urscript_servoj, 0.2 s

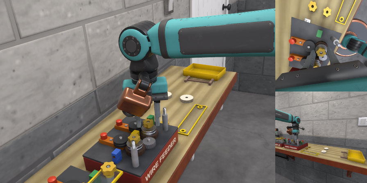R joints 4 -21 116 0 84 -120, 442 -30 978, 0 0 -100, -91 -42 0, 40. Camera 177 509 1350, 43 -80 -42, -90 -43 -9
servoj([0.0781, -0.3626, 2.0328, -0.0028, 1.4699, -2.0871])
rq_move(163)

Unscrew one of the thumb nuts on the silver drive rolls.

servoj([0.0776, -0.3614, 2.0320, -0.0024, 1.4722, -1.5022])
